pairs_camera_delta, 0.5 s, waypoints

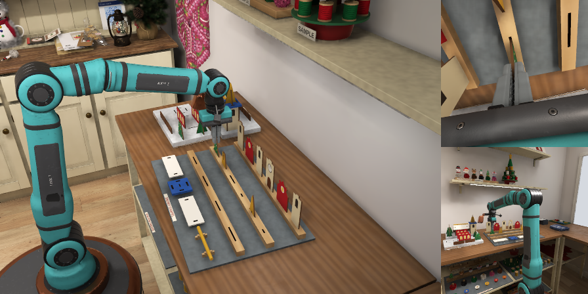R -16 -28 1532, 2 84 54, -95 19 -26, 3. Base. Camera 893, -2 -84 -54

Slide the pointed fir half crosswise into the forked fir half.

position x=-9 y=-37 z=-16 rotation rx=+0.2 ry=+4.0 rz=+2.7 grip=-3 | base forward=+0 left=+0 turn_left=+0.0
